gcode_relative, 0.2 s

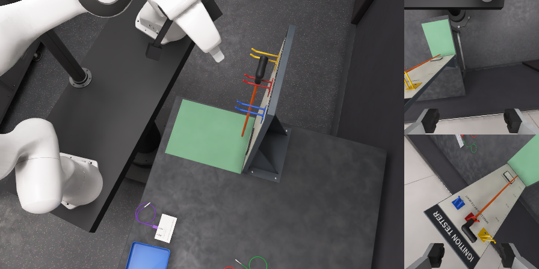R 406 -15 1359, 68 -19 -71, -52 55 -65, 67. L 476 242 1410, 0 0 -100, 0 100 0, 80. Camera 556 -348 1955, -15 26 -95, 91 42 -3

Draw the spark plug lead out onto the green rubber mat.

T1 G91 G1 X8.8 Y6.8 Z-6.8 A-4.2 B-4.2 C6.0 S40.0
